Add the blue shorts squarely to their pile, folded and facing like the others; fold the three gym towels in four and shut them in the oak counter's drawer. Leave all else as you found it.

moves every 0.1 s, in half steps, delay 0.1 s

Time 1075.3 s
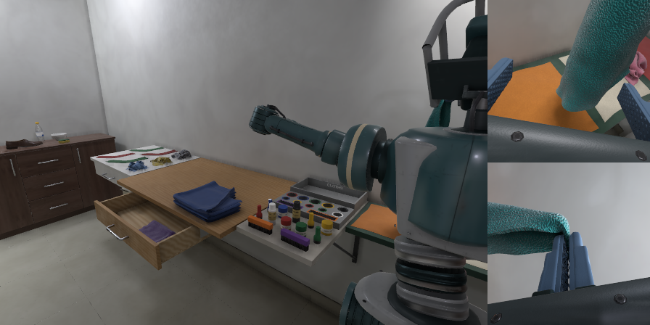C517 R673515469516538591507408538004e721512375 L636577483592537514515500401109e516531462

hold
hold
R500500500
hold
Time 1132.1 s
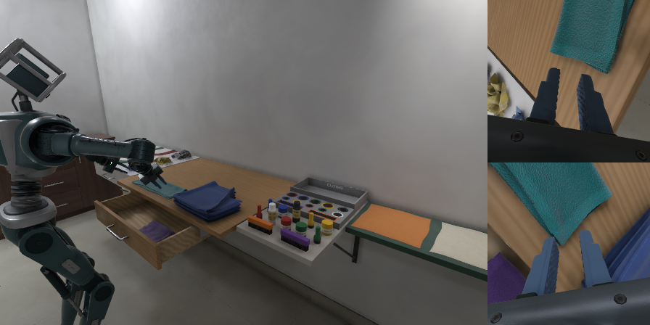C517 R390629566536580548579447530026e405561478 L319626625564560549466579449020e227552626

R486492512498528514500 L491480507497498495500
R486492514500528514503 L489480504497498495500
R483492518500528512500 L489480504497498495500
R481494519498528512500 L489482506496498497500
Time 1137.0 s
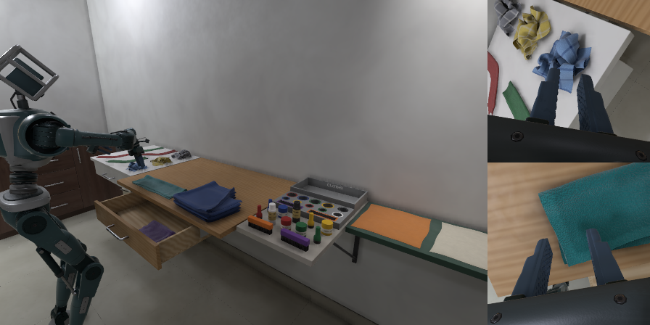C517 R336625637519598506575490434037e349567563 L274607668568557547481575436020e166548647

R498518500498498502500
R496534497498496502500
R494540497498496502500
R494540497498496502500
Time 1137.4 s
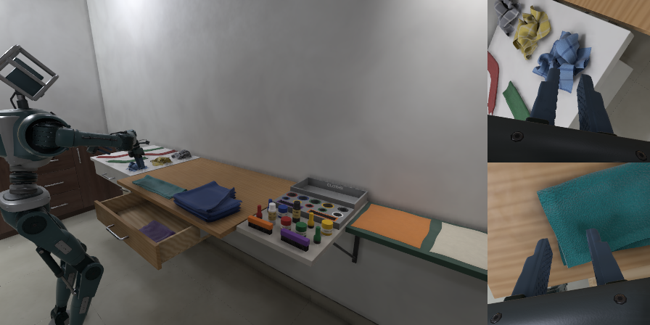C517 R335628637518598506576489436037e349569563 L274607668568557547481575436020e166548647

R494540497498496502500
R497542495498496502500
R497540495498496502500
R496540497497496504500
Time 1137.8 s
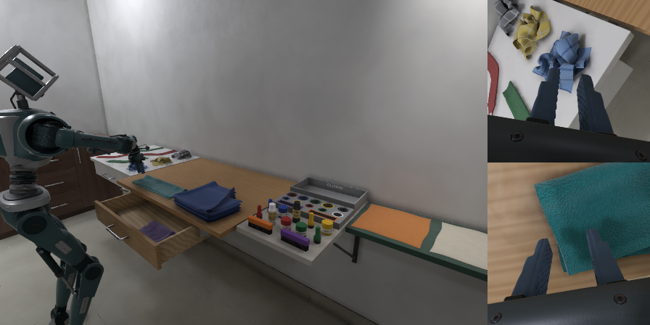C517 R334637636517598504578489438037e347573563 L274607668568557547481575436020e166548647

R496540497495496503500
R494538497498496502500
R496522497
R500506500500500500500
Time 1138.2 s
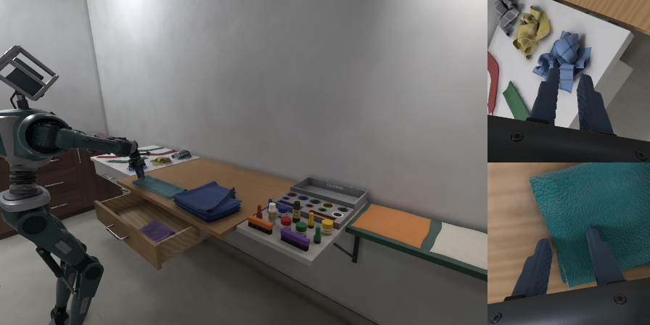C517 R333645635515599502580489441037e345577563 L274607668568557547481575436020e166548647

hold
hold
R500500500
R500504500
R500506500
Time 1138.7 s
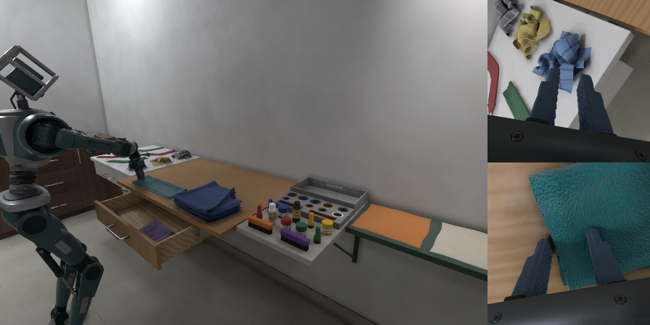C517 R333646635515599502580489441037e344577563 L274607668568557547481575436020e166548647

R500508500
R500508498
R500508498
R500508500
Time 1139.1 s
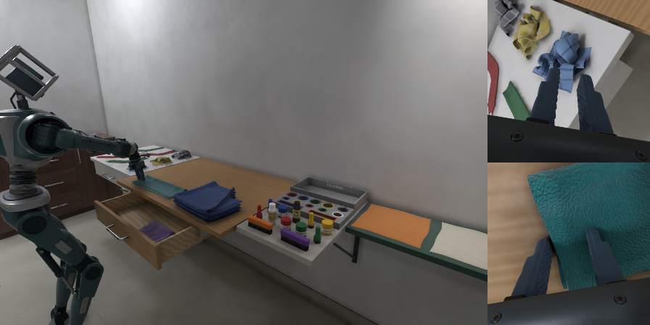C517 R333648635515599502580489441037e344578563 L274607668568557547481575436020e166548647

R500510500
R500510498
R500498500
hold
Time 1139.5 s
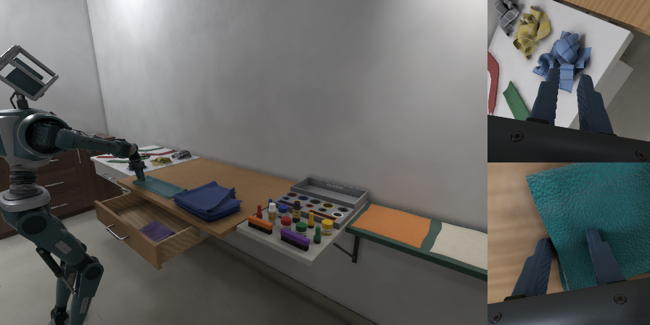C517 R333649635515599502580489441037e344578563 L274607668568557547481575436020e166548647

R500502500
hold
hold
hold
R500502498500500500497
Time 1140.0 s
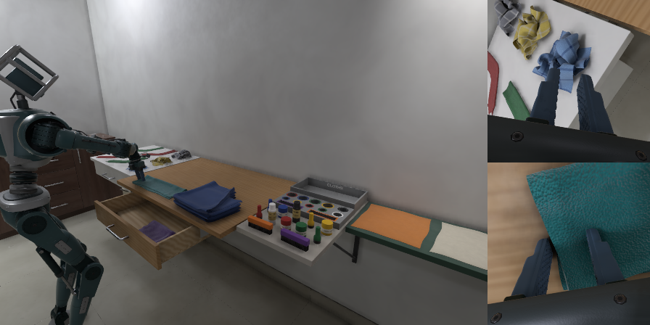C517 R333648635515599502580489441037e344578563 L274607668568557547481575436020e166548647

R500504498500500500497
hold
hold
R500504500
R500506500
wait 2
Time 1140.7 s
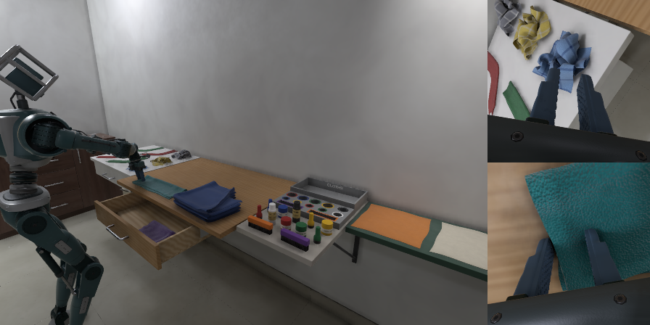C517 R333649635515599502580489441034e344578563 L274607668568557547481575436020e166548647

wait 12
R500506500
hold
hold
R500506500500500502497
R500506500500500502490
hold
R498506502502500500505
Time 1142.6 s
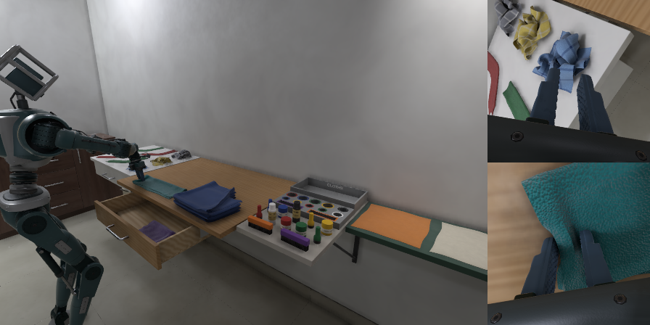C517 R334648635515599502580489441025e344578563 L274607668568557547481575436020e166548647

hold
R498504500500500502500
R500504498
R500506498
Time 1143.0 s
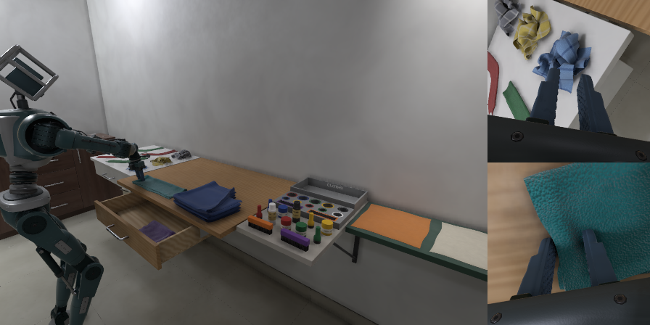C517 R333648635515599502580489441030e344578563 L274607668568557547481575436020e166548647

hold
R500506498500500500495
hold
hold
hold
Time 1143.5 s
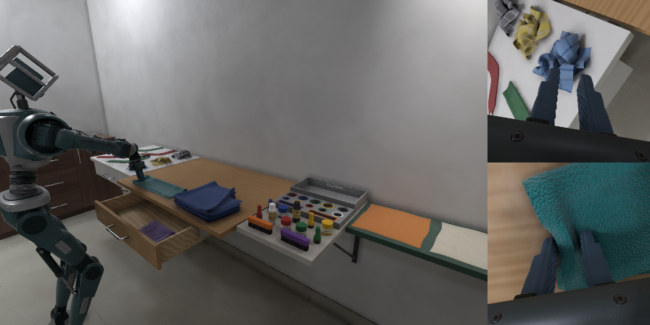C517 R333648635515599502580489441025e344578563 L274607668568557547481575436020e166548647

R498506500500500502496
hold
R498506502
hold
R498506502500500500495
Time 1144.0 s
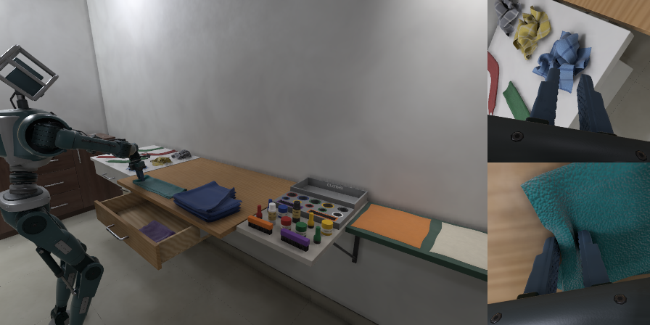C517 R333648635515599502580489441022e344578563 L274607668568557547481575436020e166548647

hold
hold
R498504500
R498504500502498502495
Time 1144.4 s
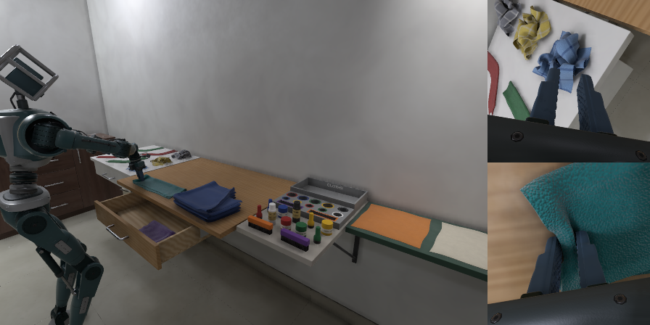C517 R333648635515599502580488441017e343578563 L274607668568557547481575436020e166548647

hold
R498506502
hold
R498504502500500500496
R498504502500500500504
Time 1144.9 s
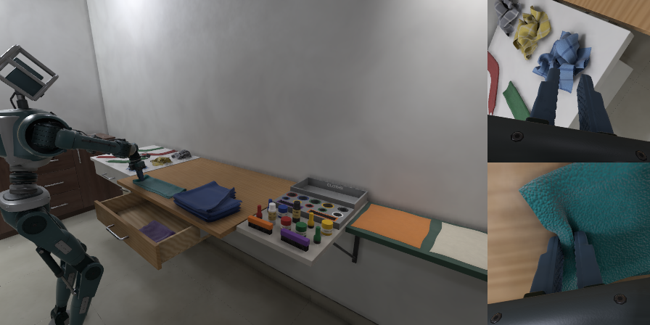C517 R333648635515599502580489441014e344578563 L274607668568557547481575436020e166548647

R498506502
hold
R498504500502500502492
hold
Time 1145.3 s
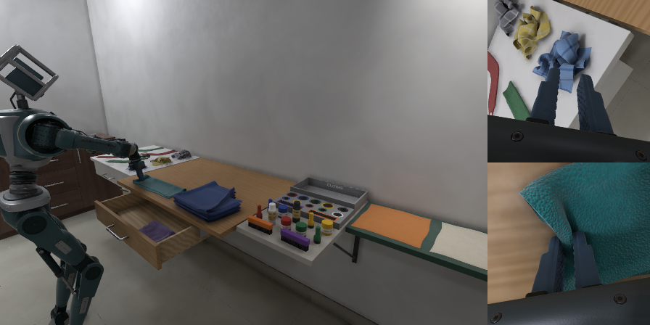C517 R333648635515599502580489441011e344578563 L274607668568557547481575436020e166548647

R498506500
hold
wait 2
R502490498502500502500
R505480497503500505500
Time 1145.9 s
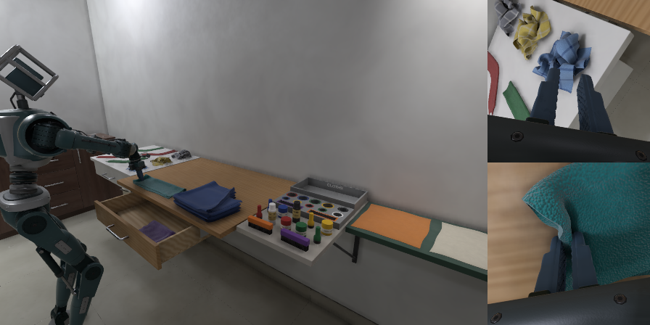C517 R333648635515599502580489441008e344578563 L274607668568557547481575436020e166548647

R509472495503500505500
R511468494504500503500
R513466492504500503500
R516466490503500505500
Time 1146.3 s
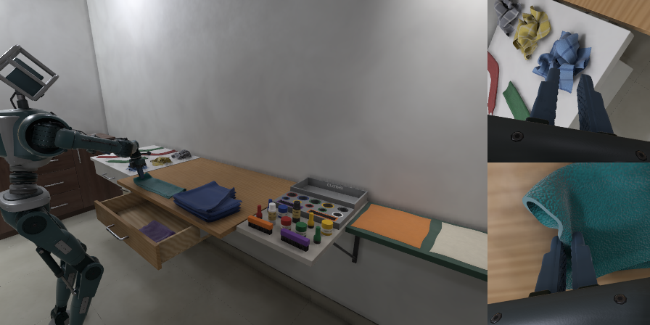C517 R335643634513599505580493441008e348576560 L274607668568557547481575436020e166548647

R520464487505500505500
R525464483505502505500
R530464478505502505500
R532462474503502505500
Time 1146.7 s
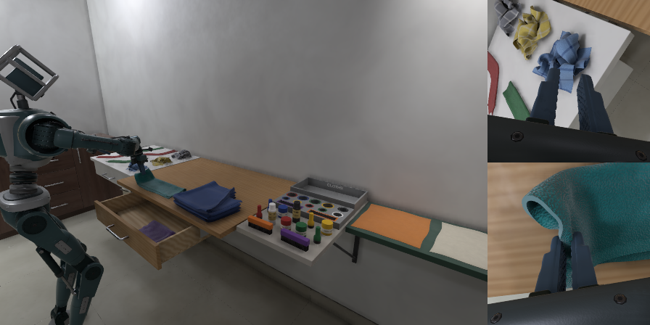C517 R339635631510599508580497440008e354573555 L274607668568557547481575436020e166548647

R537462471503500505500
R539462471505500507500
R539466471505502507500
R539470469505502505500
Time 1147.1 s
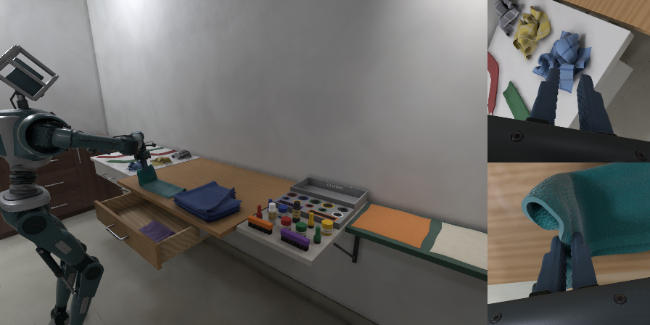C517 R347627625506599512580502440007e362570546 L274607668568557547481575436020e166548647

R539474469505502505500
R541478470507502505500
R541478470507502505500
R539480467505502505500
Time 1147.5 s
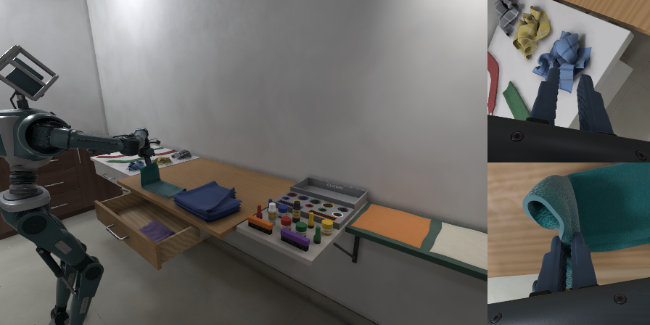C517 R355621618503599516579508439007e367568536 L274607668568557547481575436020e166548647

R541482468505502505500
R541484468507502505500
R543488468507504507500
R541494468507504507500
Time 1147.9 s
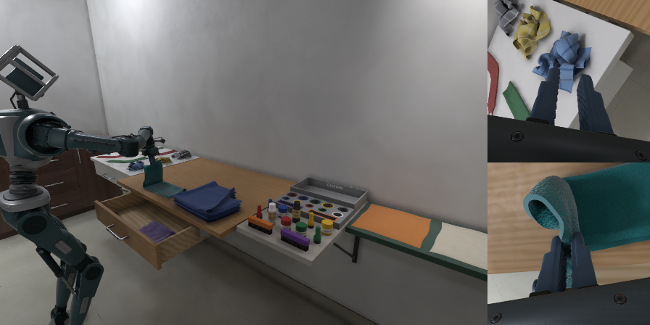C517 R364617611500598521577514438007e371567525 L274607668568557547481575436020e166548647

R541500468507502505500
R541504468505500505500
R541510468505500507500
R541514470505502507500
